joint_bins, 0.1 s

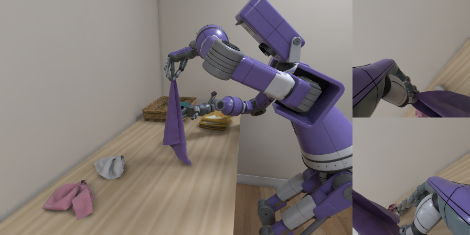R joints 47 46 -31 119 54 -24 79, 521 -52 972, 13 97 -22, 99 -14 -1, 51, tips 15 14 125, 20 79 125, 4 79 125, -12 80 122. L joints 145 33 -84 110 62 -101 59, 543 107 1192, 26 33 -91, -97 10 -24, 0, tips 14 -42 125, 25 -47 125, 4 -48 125, -13 -47 122. Torso joints 396. Base. Camera 264 1041 1333, 26 -92 -30, -96 -27 -3

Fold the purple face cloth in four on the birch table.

120 112 136 135 102 114 138 134 128 128 128 128 128 128 128 128 128 128 128 128 128 128 128 128 128 128 128 0 128 128 128 128 128 128 128 128 128 128 128 128 128 128 128 128
